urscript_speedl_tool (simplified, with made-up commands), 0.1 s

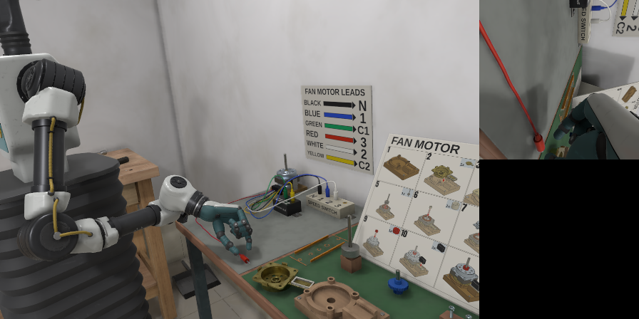R -47 446 808, 35 64 -68, 89 0 46, 10, tips 15 29 124, 15 64 126, 7 44 74, -10 40 66, -22 39 59. Base. Camera 480, -3 26 96, 99 12 0

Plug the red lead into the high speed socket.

speedl(in_tool([0.039, 0.003, 0.042, 0.00, 0.00, 0.00]), a=5)
rq_move(229)
set_thumb([0.000, 0.000, 0.000])
set_index([0.000, 0.000, 0.000])
set_middle([0.000, 0.000, 0.000])
set_ring([0.000, 0.000, 0.000])
set_little([0.000, 0.000, 0.000])
set_base([0.000, 0.000, 0.00])
